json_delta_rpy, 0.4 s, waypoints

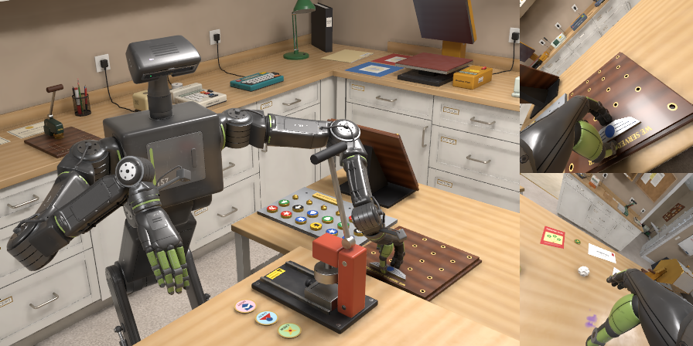R 505 -204 1114, 0 0 -100, 100 0 0, 96, tips 15 -12 123, 21 106 124, 4 106 125, -13 107 122, -28 104 102. L 429 488 838, 0 -1 -100, 22 -98 1, 35, tips 14 -22 124, 24 -72 126, 6 -72 125, -10 -42 58, -22 -41 53. Base. Camera 1567 -608 1822, -79 47 -40, 52 85 -4

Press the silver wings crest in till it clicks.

{"right": {"position": {"x": -0.4, "y": 0.5, "z": 0.3}, "rotation": {"roll": 0.0, "pitch": -0.1, "yaw": 0.0}, "thumb": {"thumb_x": 0.0, "thumb_y": 0.1, "thumb_z": 0.0}}, "left": {"position": {"x": 0.3, "y": -1.6, "z": 10.4}, "rotation": {"roll": 0.0, "pitch": -0.6, "yaw": -0.2}, "thumb": {"thumb_x": 0.6, "thumb_y": 0.2, "thumb_z": 0.0}, "index": {"index_x": 0.1, "index_y": -0.1, "index_z": -0.2}, "middle": {"middle_x": 0.0, "middle_y": -0.5, "middle_z": -0.1}, "ring": {"ring_x": 0.0, "ring_y": 0.5, "ring_z": 5.0}, "little": {"little_x": 0.1, "little_y": 0.9, "little_z": 3.3}}, "base": {"forward": -0.1, "left": -0.1, "turn_left": 0.0}}
